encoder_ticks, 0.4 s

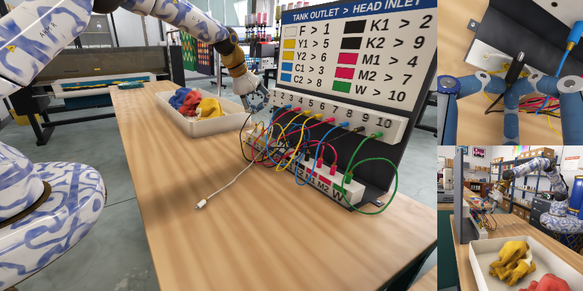R joints -17 46 -10 70 -2 38 105, 739 98 970, 46 -6 -88, -5 -100 4, 3, tips 0 -14 132, 10 5 131, -1 2 132. Torso joints 528. Base. Camera 288 -480 1190, 41 80 -44, 88 -47 -3
1853,2572,1931,2841,2024,2484,3246,3,0,-14,132,10,5,131,-1,2,132,528,0,0,2048

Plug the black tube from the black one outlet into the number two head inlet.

1847,2682,1882,2695,2063,2476,3389,0,0,-8,128,5,3,127,6,-3,126,528,0,0,2048
